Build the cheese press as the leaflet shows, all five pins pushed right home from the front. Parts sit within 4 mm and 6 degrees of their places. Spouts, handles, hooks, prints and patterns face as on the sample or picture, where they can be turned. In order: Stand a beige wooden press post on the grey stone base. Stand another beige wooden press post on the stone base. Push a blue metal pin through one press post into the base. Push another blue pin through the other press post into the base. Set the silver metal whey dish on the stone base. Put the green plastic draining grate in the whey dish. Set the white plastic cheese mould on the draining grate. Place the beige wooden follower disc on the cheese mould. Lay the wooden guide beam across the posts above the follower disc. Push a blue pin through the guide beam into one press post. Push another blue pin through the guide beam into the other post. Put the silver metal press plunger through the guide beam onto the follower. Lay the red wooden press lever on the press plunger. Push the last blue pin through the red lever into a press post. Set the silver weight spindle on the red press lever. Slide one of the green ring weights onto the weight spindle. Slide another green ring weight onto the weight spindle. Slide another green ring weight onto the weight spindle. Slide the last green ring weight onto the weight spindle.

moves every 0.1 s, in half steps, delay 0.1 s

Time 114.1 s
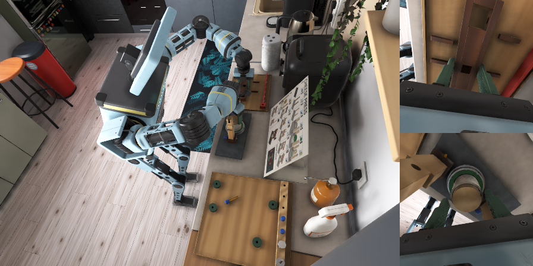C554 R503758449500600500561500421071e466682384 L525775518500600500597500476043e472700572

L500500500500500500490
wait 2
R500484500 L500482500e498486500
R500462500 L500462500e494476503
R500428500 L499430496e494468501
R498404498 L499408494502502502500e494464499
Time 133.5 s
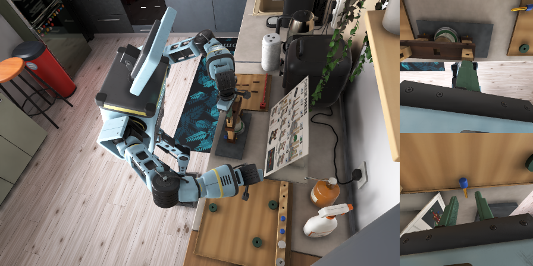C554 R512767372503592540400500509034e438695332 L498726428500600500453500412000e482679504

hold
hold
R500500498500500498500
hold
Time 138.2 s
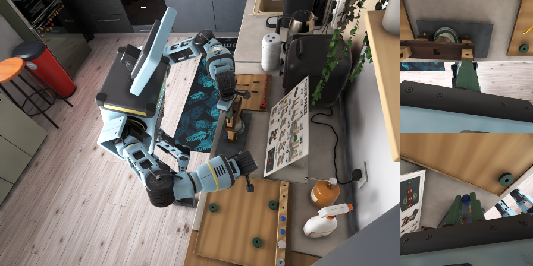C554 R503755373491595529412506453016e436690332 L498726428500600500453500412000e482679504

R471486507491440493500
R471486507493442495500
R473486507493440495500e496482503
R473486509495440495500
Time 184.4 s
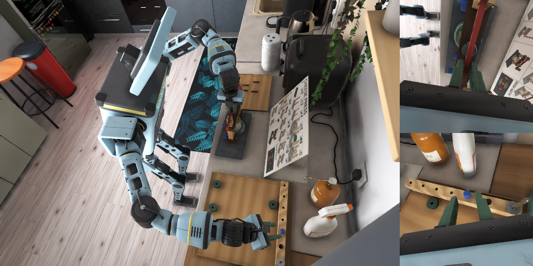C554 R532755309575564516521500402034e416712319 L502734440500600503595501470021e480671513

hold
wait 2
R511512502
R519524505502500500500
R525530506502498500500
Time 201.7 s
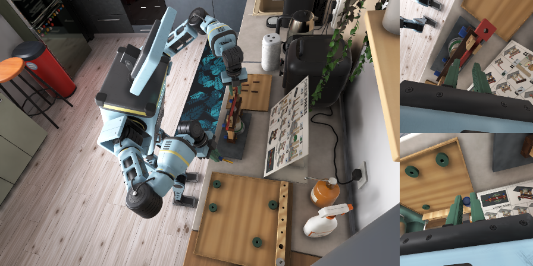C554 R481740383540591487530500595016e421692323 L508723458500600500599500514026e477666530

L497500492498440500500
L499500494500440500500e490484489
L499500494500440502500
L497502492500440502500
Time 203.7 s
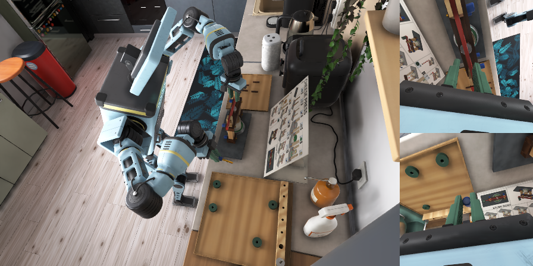C554 R481740383540591487530500595016e421692323 L506723450499600499426500567026e473659520

L499502492500448500500e497498494
L497500496500460500500e506508501
L500500498500474500500
hold
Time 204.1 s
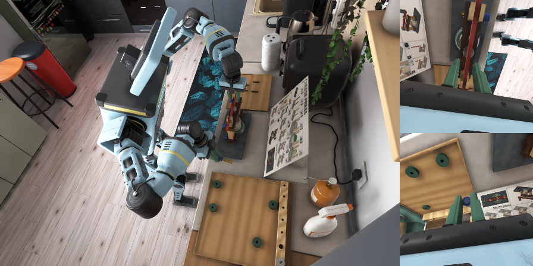C554 R481740383540591487530500595016e421692323 L506724449499600499406499535026e473659520

hold
hold
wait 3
R498498500
hold
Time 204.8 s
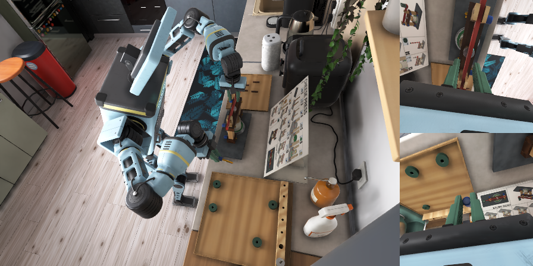C554 R481740383540591487530500595016e421692323 L506724449499600499405500530026e473659520

hold
hold
L496512501
L494526503
L494534503502498498500
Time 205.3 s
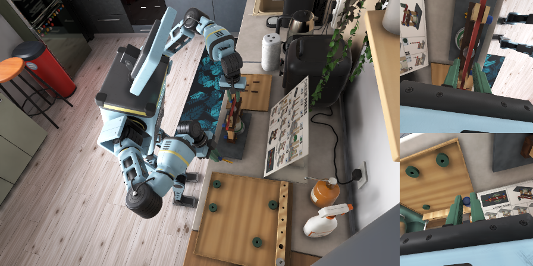C554 R481740383540591487530500595016e421692323 L506724449499600499405500531026e473660520

L496532501
L498530500
L500524500
L500514500
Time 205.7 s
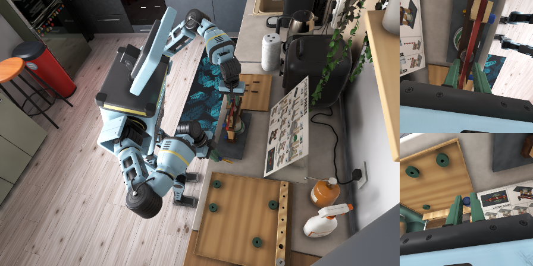C554 R481740383540591487530500595016e421692323 L505731449500600499405501530026e475661520

hold
hold
L500500500500500500474
hold
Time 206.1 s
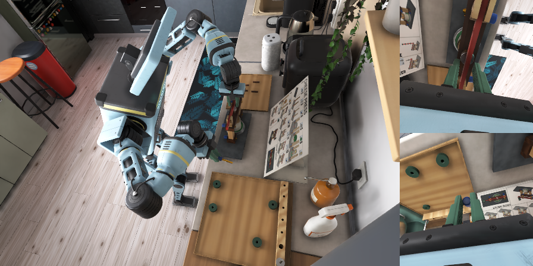C554 R481740383540591487530500595016e421692323 L505733449500600499405501530026e475662520

hold
hold
hold
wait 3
L500486500
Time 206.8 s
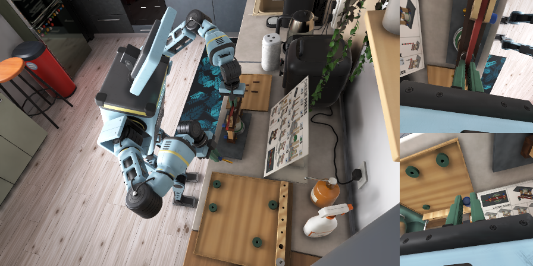C554 R481740383540591487530500595016e421692323 L505733449500600499405500530007e475662520

L500472500
L500460500
L500458500500502500500e488482498
L500466498500514500500
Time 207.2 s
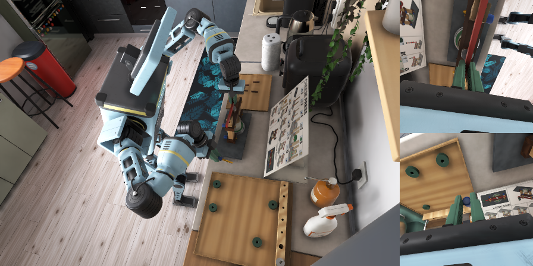C554 R481740383540591487530500595016e421692323 L505727449500600499405501530007e474661520

L499480496500528500500
L501490494500540500500
L501494494500546500500
L501498492500550500500
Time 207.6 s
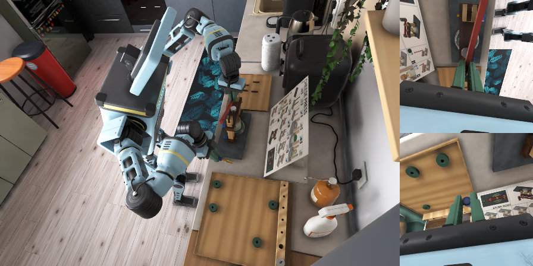C554 R481740383540591487530500595016e421692323 L505723448500600499414500551007e474660520

L499498492500550498500e505508495
L499498492500548498500e503504493
L499496492502548500500
L501496492502550500500
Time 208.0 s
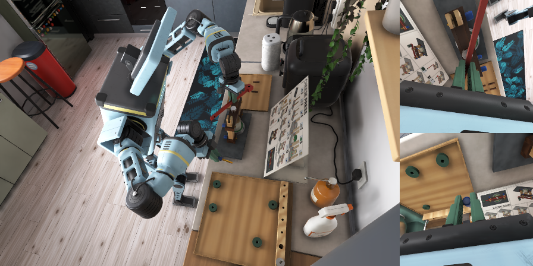C554 R481740383540591487530500595016e421692323 L504722446500600499438501579007e475662519

L501500492500550500500
L501498494500550500500
L499498494500550500500
L499500492500550500500e502506498
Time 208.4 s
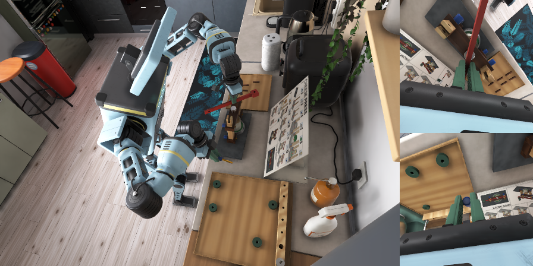C554 R481740383540591487530500595016e421692323 L504722445500600500472500596007e477665518

L499500492500550500500
L499498492500548498500
L501500492500548498500
L501500492500550500500
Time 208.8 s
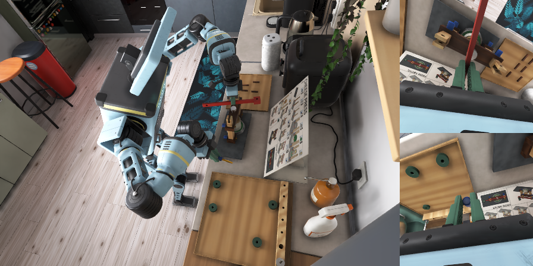C554 R481740383540591487530500595016e421692323 L504722443500600500509500600007e478667517

L499500492500550500500
L499500492500550500500e505510493
L499500492498550502500e503508495
L499500492498550502500e503508493
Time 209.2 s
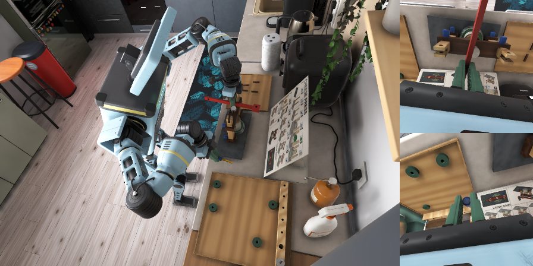C554 R481740383540591487530500595016e421692323 L504722441500600500545500589007e480670516

L499504492499548504500
L498502490497548507500
L499500492497550507500
L497502492497550509500
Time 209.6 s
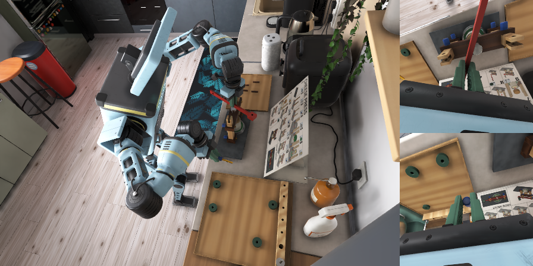C554 R481740383540591487530500595016e421692323 L504722439495600499574504567007e481673514

L497502492496548511500
L497504492496548513500e503514483
L497504492496548513500
L495502493496546513500
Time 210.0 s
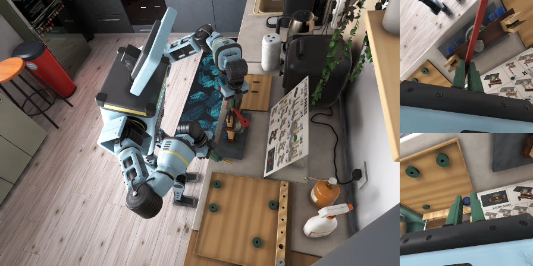C554 R481740383540591487530500595016e421692323 L503723438487599499591512540007e482677511

L495502493496546515500
L497502494496548515500
L497504494496548515500
L495502495496546515500
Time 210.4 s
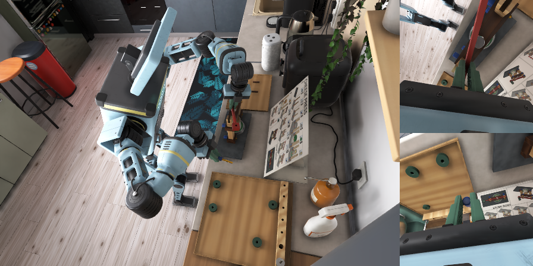C554 R481740383540591487530500595016e421692323 L502723436476597503597524501007e483682505

L495502495496542515500
L497502496498532511500
L500502498499520506500e494500479
L500500500501510504500
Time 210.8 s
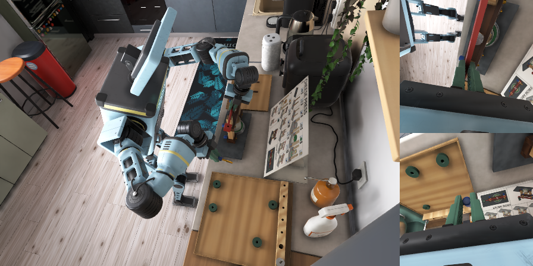C554 R481740383540591487530500595016e421692323 L501724435468594509591533474007e482686498

hold
hold
hold
L498504500
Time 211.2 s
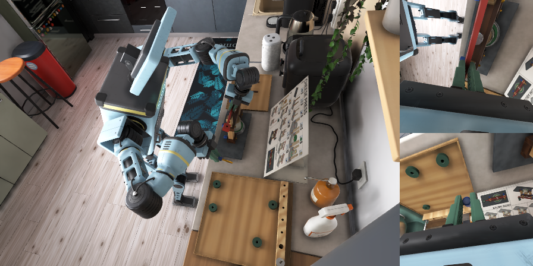C554 R481740383540591487530500595016e421692323 L501724436467594510590534472007e481685497

L496510501
L496512503
L496510503500500498500
L498510502
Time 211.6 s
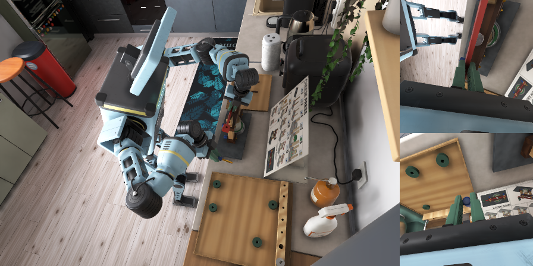C554 R481740383540591487530500595016e421692323 L500726436467594510590534472007e482686498

L500510500
L502506500
L504502497
L502504500497500492500
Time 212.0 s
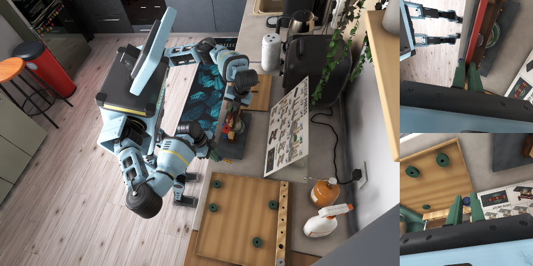C554 R481740383540591487530500595016e421692323 L501727436468594510590533472007e483687499

L498506500493500481500
L496504503491500473500
L496504501491500471500
L496504501491500473500e501478540
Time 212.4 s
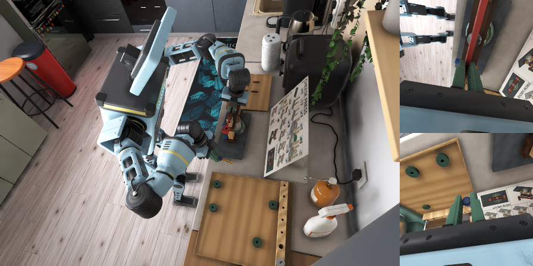C554 R481740383540591487530500595016e421692323 L500728436482598506594518471007e484685505

L496504501492500475500
L498502500495500485500
hold
hold
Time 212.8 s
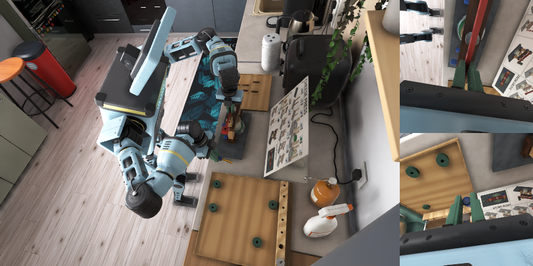C554 R481740383540591487530500595016e421692323 L500729436497600501595503470007e484682511

hold
L500508500497500496500
L500516500497500492500
L500518502
